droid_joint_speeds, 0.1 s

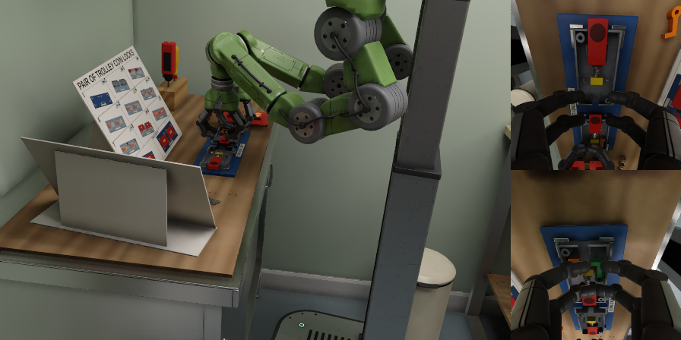R joints -6 -39 89 62 136 143 -55, 418 -109 42, -2 20 -98, -99 -16 -2, 11, tips 18 -13 131, 18 14 131, -18 6 130, -18 -6 130. L joints -21 -34 85 68 120 155 -34, 408 46 72, 2 -11 -99, 99 16 1, 28, tips 18 22 131, 18 -22 131, -18 -22 130, -18 22 130. Torso joints 736. Base. Camera -38 1408 621, 22 -88 -41, -96 -27 6

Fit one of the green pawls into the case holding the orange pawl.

[0.00, -0.01, -0.03, 0.02, 0.02, -0.02, 0.01, 1.00, 0.000, 0.000, 0.000, 0.000, 0.000, 0.000, 0.000, 0.000, 0.000, 0.000, 0.000, 0.000, 0.00, 0.00, 0.00, 0.00, 0.00, 0.00, 0.00, 0.77, 0.000, 0.000, 0.000, 0.000, 0.000, 0.000, 0.000, 0.000, 0.000, 0.000, 0.000, 0.000, 0.000, 0.000, 0.000, 0.00]
